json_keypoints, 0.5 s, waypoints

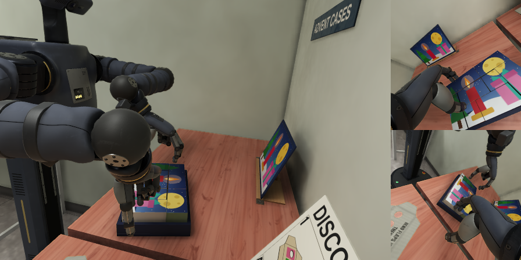R 463 -427 118, 6 1 -100, -21 98 0, 67, tips 15 5 124, 23 87 125, 6 88 125, -10 40 66, -21 39 60. L 460 -178 125, 1 1 -100, -99 -16 -1, 65, tips 15 -6 124, 24 -86 125, 7 -86 126, -10 -41 58, -22 -40 53. Base. Camera 600 -798 418, -7 95 -31, 99 10 7
{"right": {"points": [455.9, -428.5, 237.5, 472.0, -469.9, 117.7, 453.7, -384.4, 117.6], "thumb": [14.6, 5.2, 124.4], "index": [23.3, 87.0, 125.2], "middle": [6.4, 88.2, 124.9], "ring": [-9.7, 40.4, 65.7], "little": [-21.5, 38.6, 59.8]}, "left": {"points": [458.4, -178.5, 245.3, 418.0, -184.9, 124.8, 501.5, -170.9, 125.8], "thumb": [14.7, -6.5, 124.4], "index": [23.8, -86.1, 125.4], "middle": [6.6, -86.1, 125.5], "ring": [-9.9, -40.7, 58.4], "little": [-21.7, -39.8, 52.8]}, "base": [0.0, 0.0, 0.000]}

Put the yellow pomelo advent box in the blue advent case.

{"right": {"points": [455.9, -427.4, 238.0, 472.0, -468.9, 118.3, 453.8, -383.5, 118.2], "thumb": [14.7, 5.3, 124.4], "index": [23.3, 87.3, 125.2], "middle": [6.3, 88.2, 124.8], "ring": [-9.8, 40.5, 65.5], "little": [-21.3, 38.6, 59.9]}, "left": {"points": [458.9, -105.8, 288.0, 416.9, -112.3, 167.6, 503.2, -97.8, 168.5], "thumb": [14.8, -5.5, 124.3], "index": [23.8, -87.8, 125.3], "middle": [6.6, -87.9, 125.5], "ring": [-9.9, -40.4, 63.4], "little": [-21.0, -39.0, 59.7]}}
